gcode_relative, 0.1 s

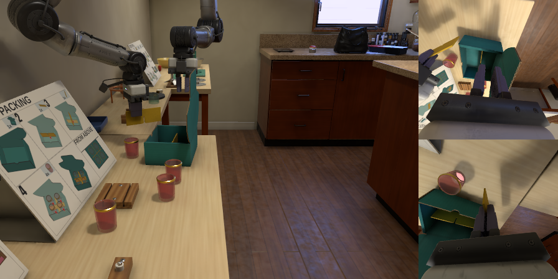R -31 -115 928, 0 0 -100, -85 52 0, 2. L 97 -7 1007, 6 -13 -99, 91 41 0, 16. Base. Camera 753 -1000 1256, -45 82 -35, 87 49 1

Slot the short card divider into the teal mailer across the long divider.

T1 G91 G1 X21.2 Y-3.2 Z7.5 A0.2 B0.0 C-6.2 S0.0
